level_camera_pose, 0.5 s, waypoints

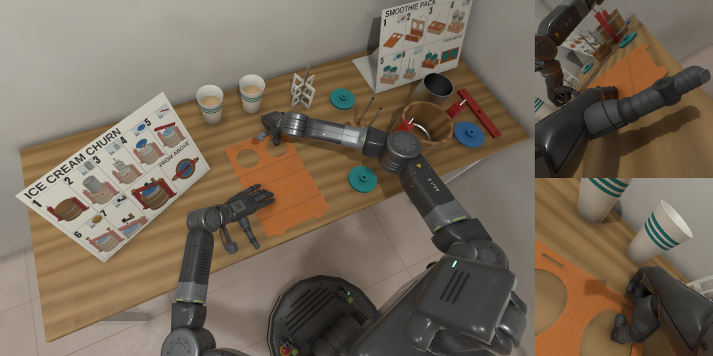R 81 953 616, 0 100 0, -44 0 90, 26, tips 16 19 106, 16 75 107, 6 44 74, -10 40 66, -22 39 60. L 19 970 318, 19 97 15, -79 24 -56, 96, tips 123 -11 37, 23 -132 109, 4 -139 113, -15 -130 111, -38 -123 85. Base. Camera 949, 7 90 42, 100 -8 0
R520738404500600500456500590026t500500500i500500500m500500500r500500500l500500500 L505742329519597515421524444096t500500500i500500500m500500500r500500500l500500500 B500500500

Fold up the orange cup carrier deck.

R520739404500600499456501590020t501505500i500496501m500499500r499500500l500499500 L505744329516598512420520443092t500500499i501504503m501513510r501506505l500500501
